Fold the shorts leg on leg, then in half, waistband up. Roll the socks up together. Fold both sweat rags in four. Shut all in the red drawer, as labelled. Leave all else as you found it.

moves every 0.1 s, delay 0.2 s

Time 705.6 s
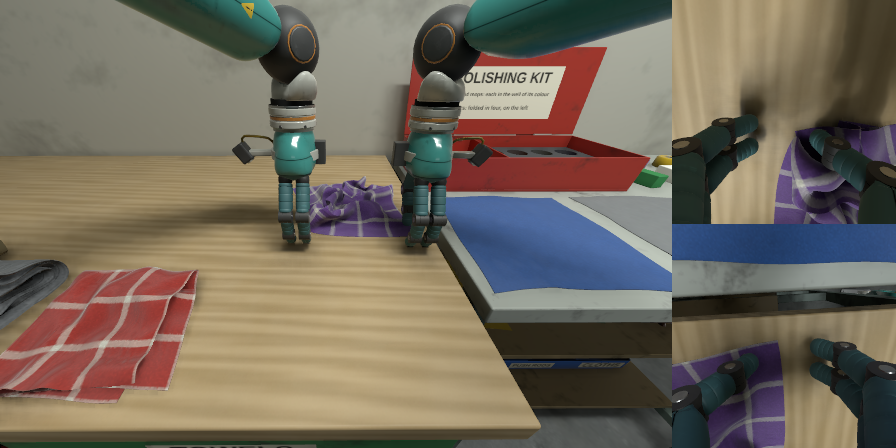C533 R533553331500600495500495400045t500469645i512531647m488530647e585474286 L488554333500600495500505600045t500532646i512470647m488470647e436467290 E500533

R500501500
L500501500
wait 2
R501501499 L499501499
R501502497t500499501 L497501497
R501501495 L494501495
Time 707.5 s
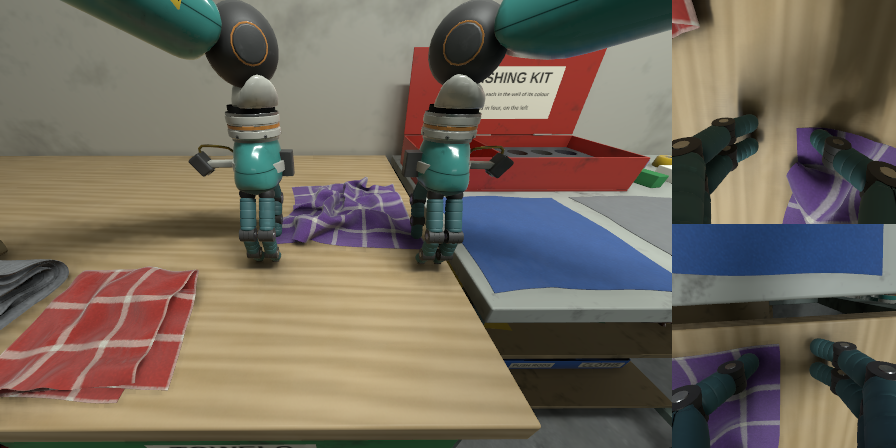C533 R534554323500600495500495400044t500469645i512531647m488530647e592473284 L477555323500600495500505600045t500532645i512470647m488470647e422463288 E500533

R501501495 L493501494
R501501496 L496501496
hold
Rt500499501
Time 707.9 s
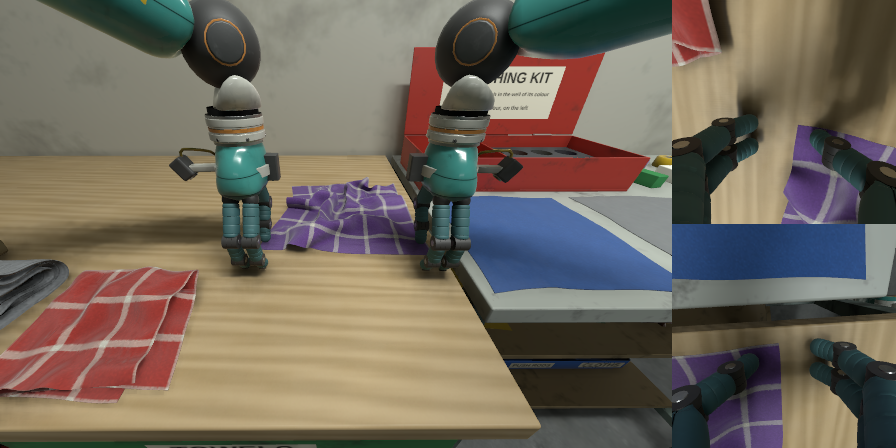C533 R535554320500600495500495400044t500469645i512531647m488530647e594473283 L473555320500600495500505600045t500531645i512470647m488470647e418461287 E500533

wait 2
R500501499 L499501498
R500501496 L498501494
R501500491499499500500 L497501489
R501500486 L496501484
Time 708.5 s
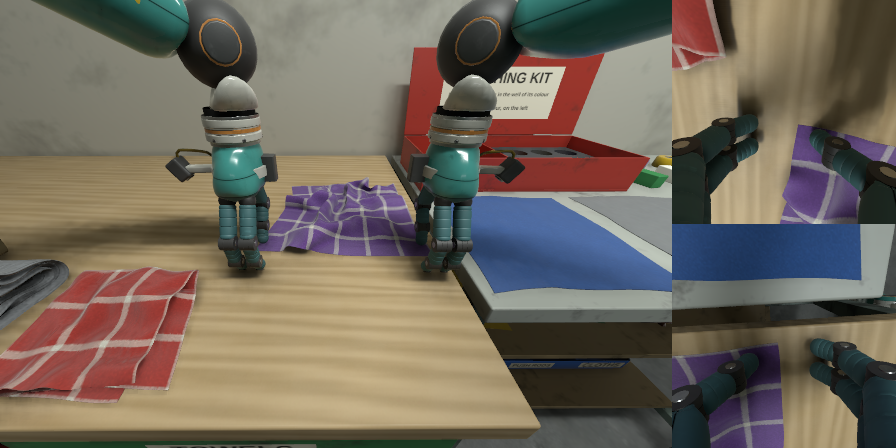C534 R535555318500600495501495400045t500469646i512531647m488530647e595474283 L473557318500600495499505600045t500531645i512470647m488470647e418463285 E500533

R501500484 L496500482
R501500483 L496500481t500500501
R501500483 L498500481
R501500483 L499500481
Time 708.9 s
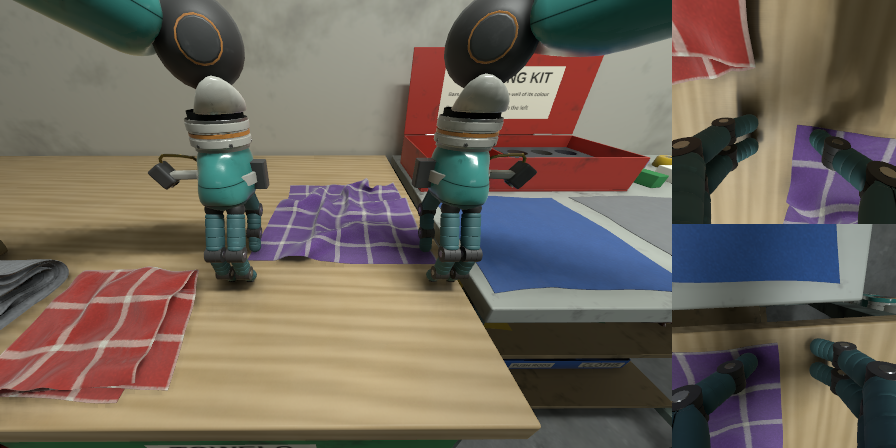C533 R535554314500600495500495400045t500468646i512531647m488530647e596472281 L471555313500600495500505600045t500531645i512470647m488470647e414459285 E500533

R500501483 L499501481
R501501483 L499501481
R501502482 L500501481t500500499
R500502481499500500500 L500501481
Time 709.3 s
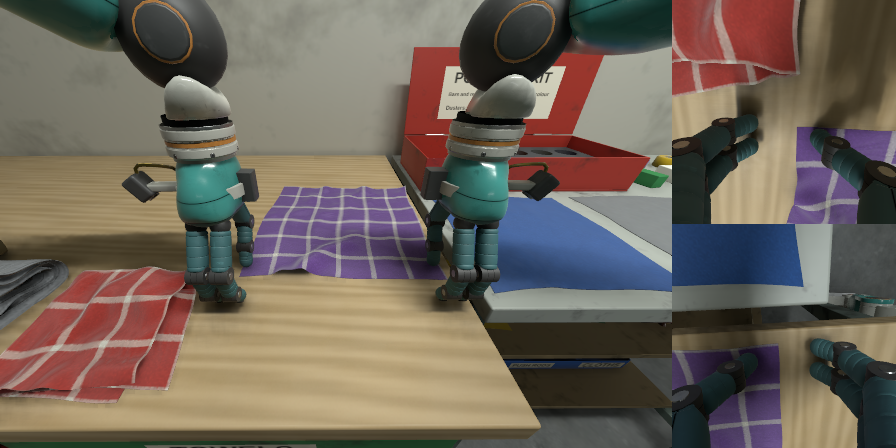C533 R536554306500600495501495400045t500468646i512531647m488530647e600472280 L470555305500600495500505600045t500532646i512470647m488470647e410458284 E500533

R500501481t500501499 L500501481
R501501481 L500500482
R501501481 L500500481t500499500
R500500481 L500500481
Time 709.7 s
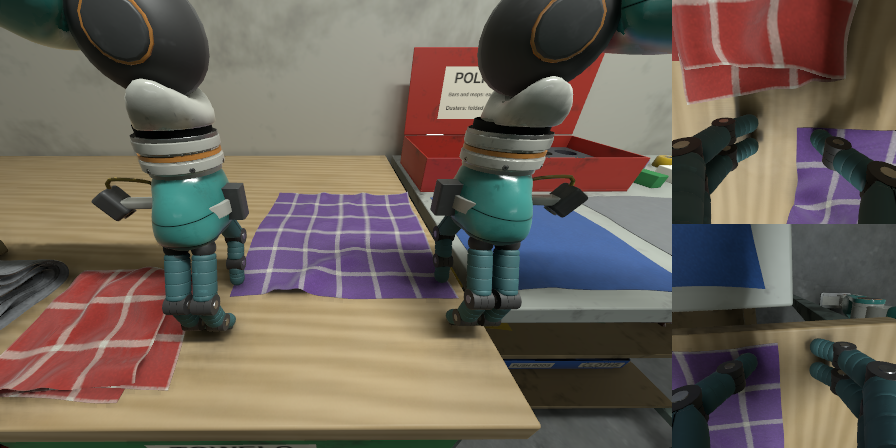C533 R536554297500600495500495400045t500468646i512531647m488530647e603472278 L470555295500600495500505600045t500532645i512470647m488470647e408457283 E500533

R500500480 L500500481
R501500480 L500500481
R501500483 L500501483
R500501487 L500502487
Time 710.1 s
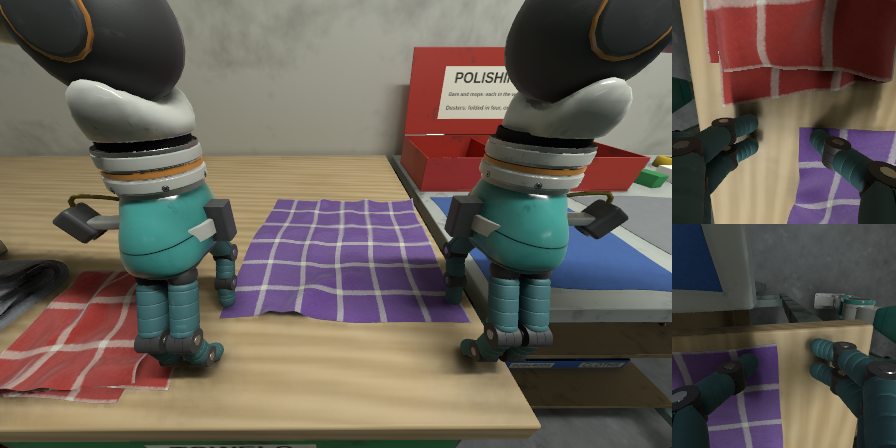C533 R536554290500600494500494400045t500468645i512531647m488530647e605472277 L470555288500600495500505600045t500531645i512470647m488470647e407457282 E500533

R500501492 L500501492
R500501496 L500501496
Rt500500501
hold
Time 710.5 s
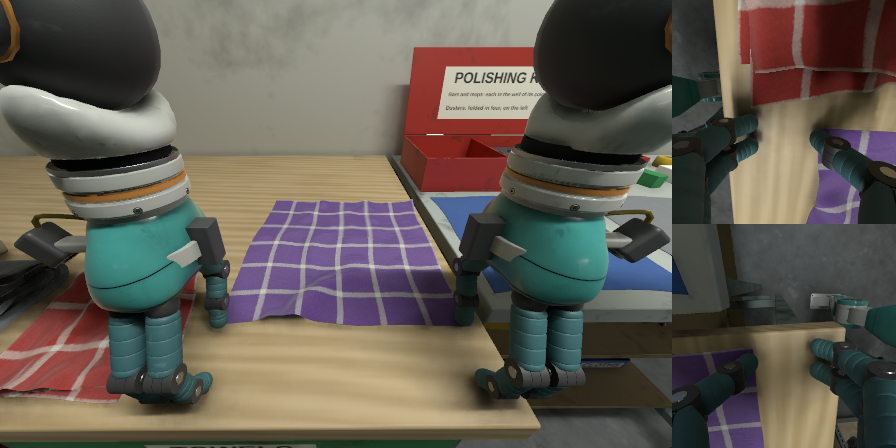C533 R536554284500600495500495400045t500469645i512531647m488530647e606472276 L470555282500600495500505600045t500531645i512470647m488470647e407457282 E500533

hold
R500495501 L500494501t500501500
R500488504 L500488504
R499483514501501500500 L502483513501500500500
R498483522502501500500 L504483522502500500500
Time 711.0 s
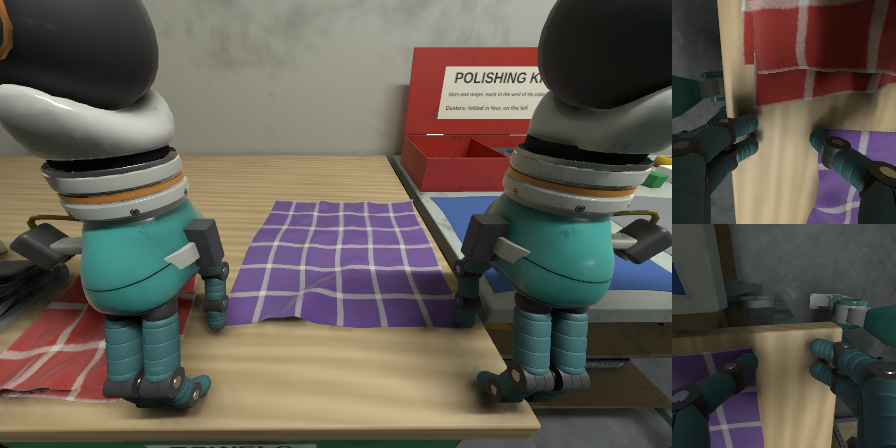C533 R536553284500600494500494400045t500468646i512531647m488530647e606472276 L470554282500600494500506600045t500531645i512470647m488470647e406457282 E500533

R498487528502500500500 L503487527502500500500
R498492530502500500500 L502492529
R498495531 L502495531501500500500
R499496532501500500500 L502495532502500500500e508498503
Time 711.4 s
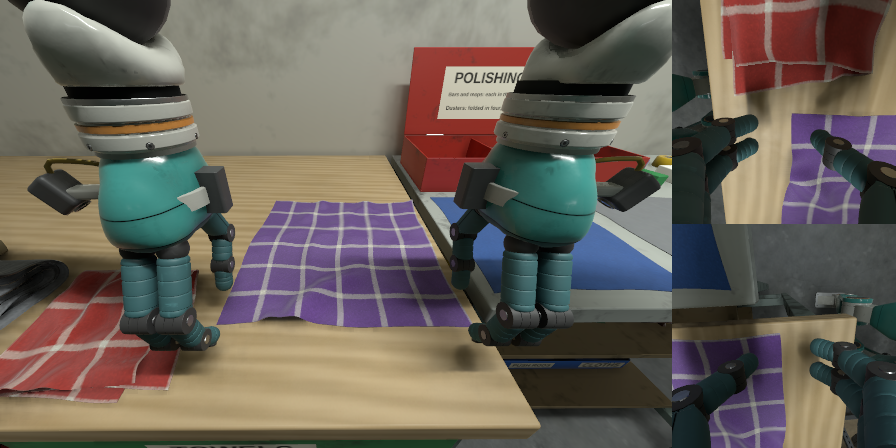C534 R536548292500600497501497400045t500468646i512531647m488530647e606470277 L472549289500600497499503600045t500532645i512470647m488470647e407454279 E500533

R499497533502500500500 L501496532e508498503
R499498533 L501498531
R499501532 L501501530501500500500
R499503531501500500500 L500503530t500499500
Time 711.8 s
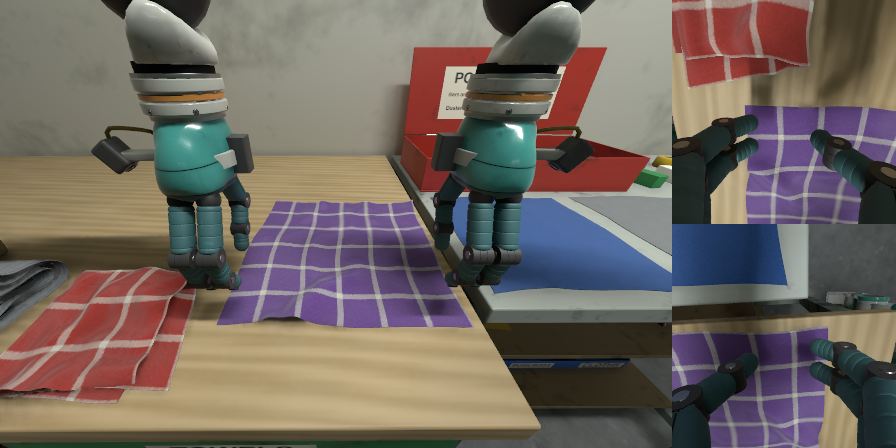C533 R535544306500600498499498400045t500468646i512531647m488530647e601467279 L472545304500600499500501600045t500532645i512470647m488470647e409452282 E500533

R499508530 L500507528
R499512528e485506507 L500511527
R500512523 L501512522
R500508517 L500510515
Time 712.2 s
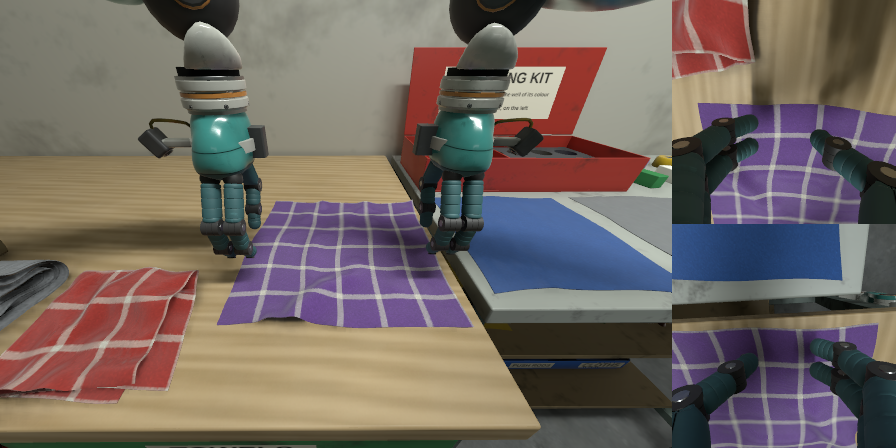C533 R535546320500600499499499400045t500468646i512531647m488530647e596470282 L472547317500600499500501600045t500532645i512470647m488470647e413456285 E500533

R500505508 L500505508
hold
hold
hold
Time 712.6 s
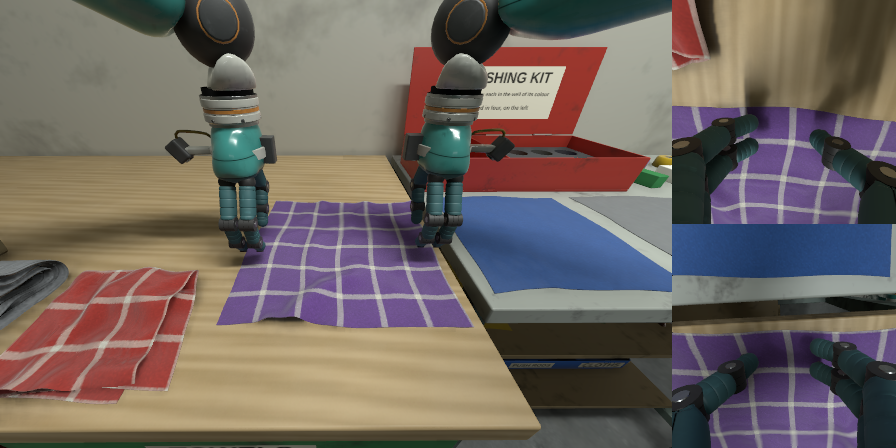C533 R535550327500600499499499400045t500468646i512531647m488530647e591472283 L473551324500600499500501600045t500531645i512470647m488470647e417460286 E500533

R501503498 L499502502
R501504497 L499504504
R501505497501500500500 L500505504
R500505498 L500505503
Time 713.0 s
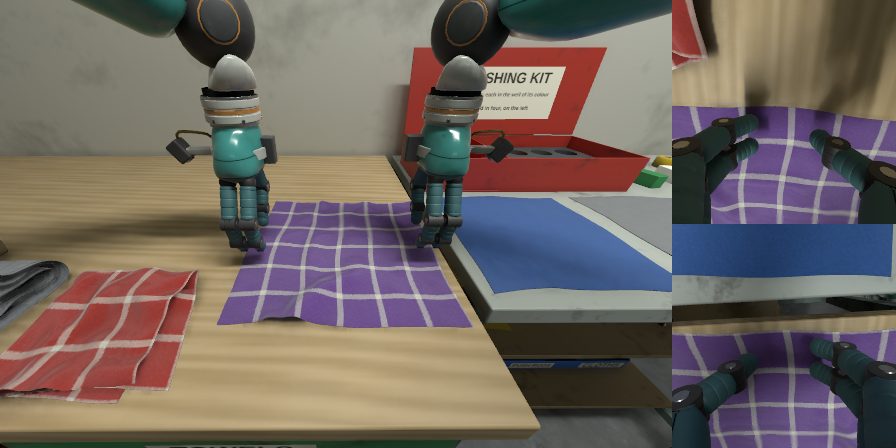C533 R535550327500600499499499400045t500468646i512531647m488530647e592472283 L472551325500600500500500600045t500531645i512470647m488470647e417460286 E500533

R500506499 L500506501501500500500
R500505500 L500506500
R500503500
R500501500
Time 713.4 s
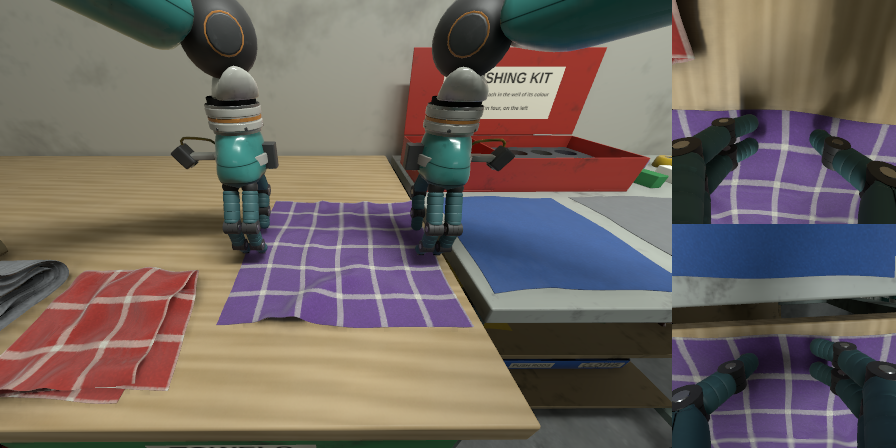C533 R535552326500600500499500400045t500468646i512531647m488530647e592473283 L472553326500600500500500600045t500531645i512470647m488470647e417462287 E500533

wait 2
R500501500 L499501500
R500502500 L499502500
R500502500 L500503500
R500502500 L500503500
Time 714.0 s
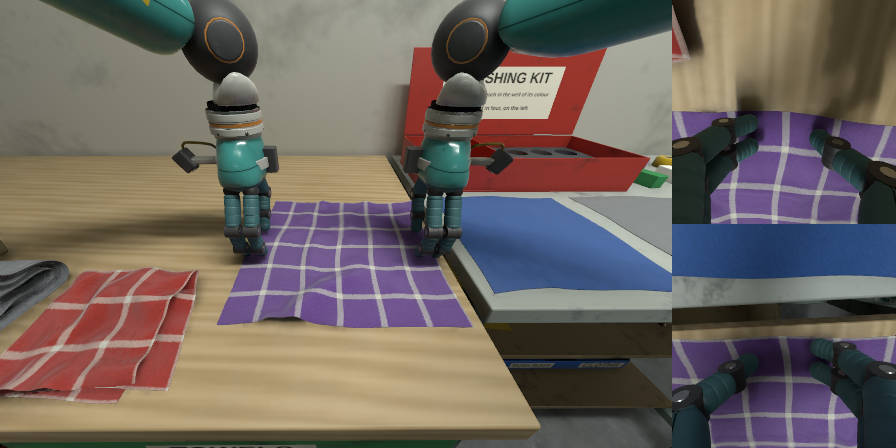C533 R535553326500600500499500400045t500468646i512531647m488530647e592474283 L472554326500600500500500600045t500531645i512470647m488470647e418462287 E500533

R500503500 L500503500
R500503500 L500503500
R500503500 L500503500
L500504500
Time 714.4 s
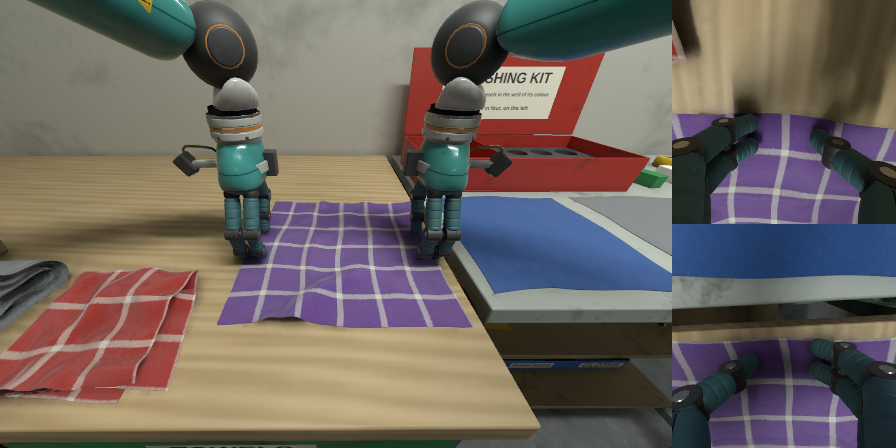C533 R535554326500600500499500400045t500468646i512531647m488530647e592474283 L472555326500600500500500600045t500531645i512469647m488470647e418463287 E500533

R500503500
L500503500
hold
Rt500500499
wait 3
Rt500504500i500495500m500495500 Lt500495500i500505500m500504500
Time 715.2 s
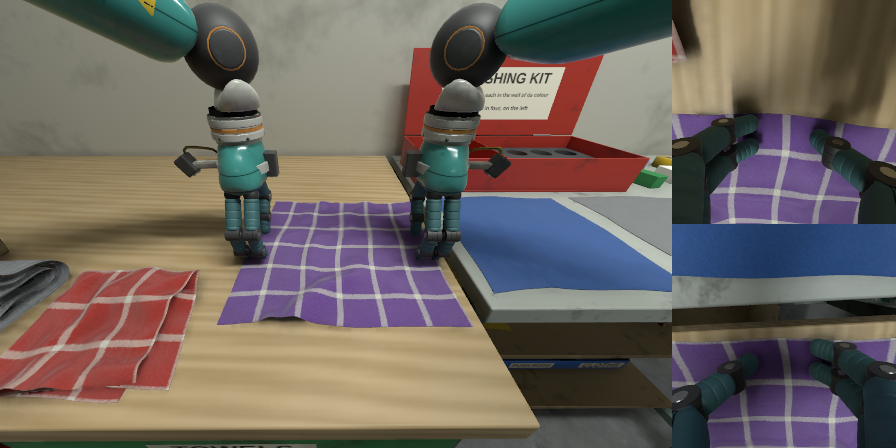C534 R535556326500600500501500400044t500469645i512530646m488530646e592476284 L472557325500600500499500600044t500531645i512470646m488470646e418465285 E500533

L500502500
Rt500504500 Lm500504500
R500502501t500504500i500496500m500495500 Lt500495500i500505500m500504500
Rt500504500i500496500 Lt500495500m500504500
R501501501t500504500m500496500 Li500504500m500504500
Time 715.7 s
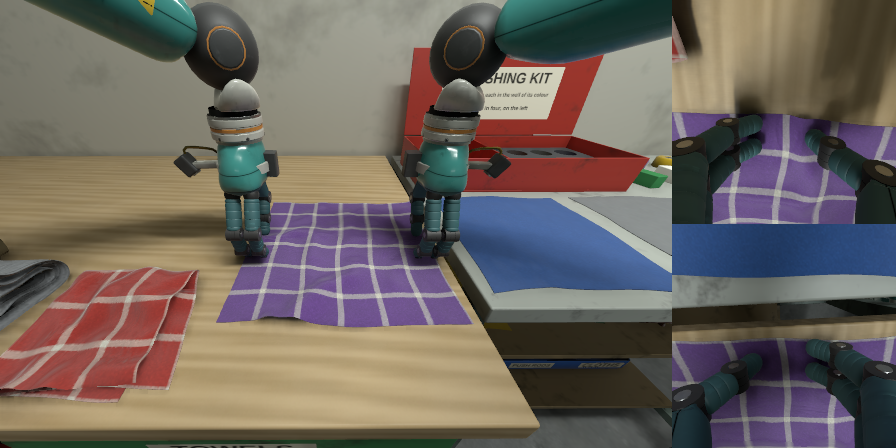C534 R535556325500600500501500400037t500472645i512527646m488526646e592476284 L472557325500600500499500600036t500527645i512474646m488473646e418465285 E500533

Rt500504500i500496500m500496500 Lt500495500i500504500m500504500
R500502501t500504500i500496500m500496500 Lt500495500i500504500m500504500
Rt500504500m500496500 Li500504500m500504500
R500502500t500504501i500497501m500496501 L500503500t500495500i500504500m500504500
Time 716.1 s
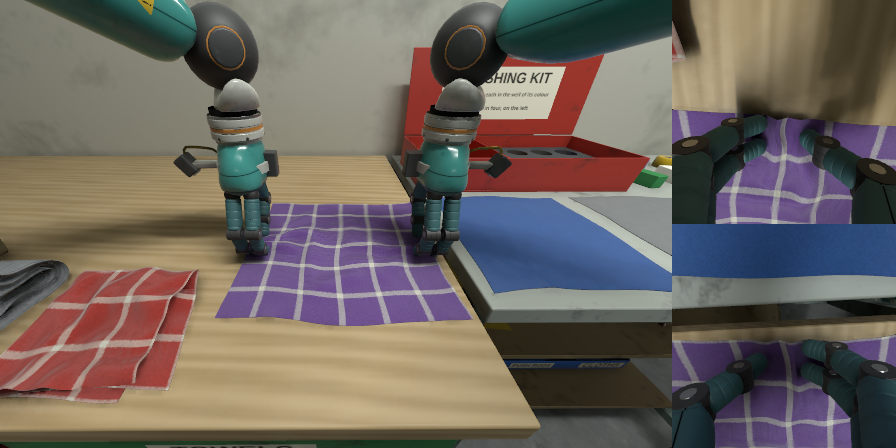C534 R535556326500600500501500400028t500477645i512523646m488522646e592476283 L472557325500600500499500600027t500522645i512478646m488477646e418465285 E500533

Rt500504501i500497501m500496501 Lt500496500i500504500m500504500
R501503500t500504500i500496500m500496500 Lt500496500i500504500
Rt500506500i500495500m500495500 Lt500496500i500504500m500504500
Rt500506500i500495500m500495500 Lt500496501i500504501
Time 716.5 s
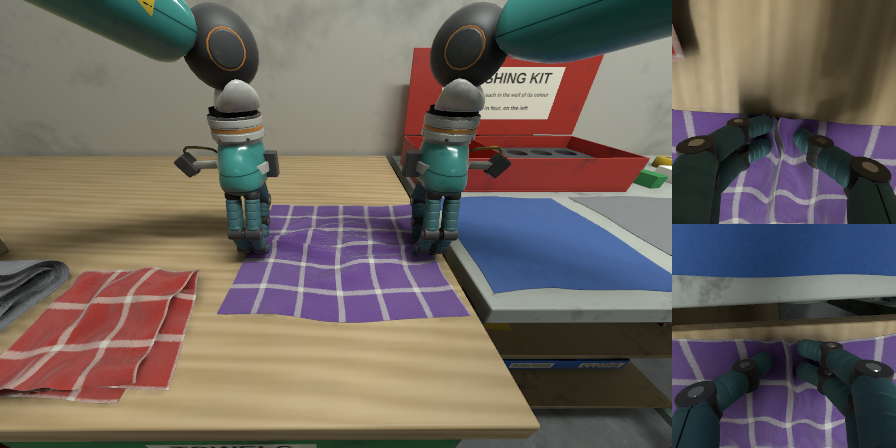C534 R535556326500600500501500400020t500481646i512519647m488518647e592476283 L473557325500600501499499600017t500516645i512483646m488482646e418465285 E500533

Rm500495500 Lt500496501i500504501m500504501
R500503499t500506499i500496500m500495500 L499504499t500496500i500504500
Rt500506499i500496500m500495500 L499504499t500495500i500505500m500504500
Rt500506499i500496500m500495500 Lt500495500i500505500m500505500
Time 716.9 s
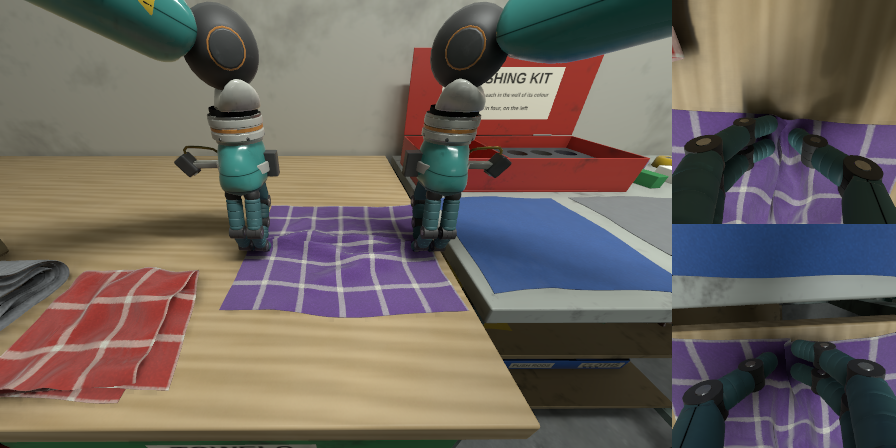C534 R535556326500600501501501400010t500486646i512514646m488512647e592476283 L473557325500600501499499600009t500512646i512487647m488485647e418465285 E500533

Rt500505500i500496500m500495500 L500503500t500495500i500505500m500505500
Rt500505500i500496500m500495500 Lt500501500i500506500m500505500
R500502500t500501500i500495500m500497500 L500503499i500506500m500506500
Rt500500499i500495500m500499499 Li500507499m500506499
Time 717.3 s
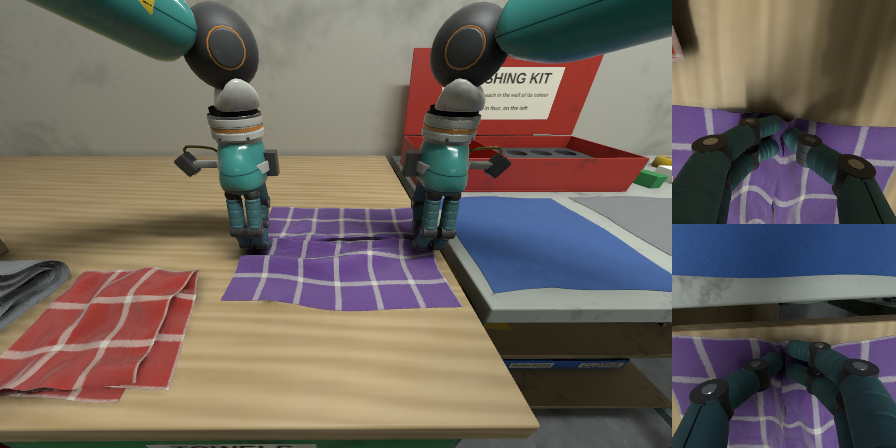C534 R535556326500600501501501400002t500491646i512510646m488509647e592476284 L473557325500600501499499600001t500508646i512490647m488489647e418465285 E500533

Ri500494500 Li500507499m500506499
Ri500494499 L499502501i500507499m500506499
Ri500494500 Li500502499m500506499
Rt500504498i500497498m500497499 Lt500498499i500502499m500502499
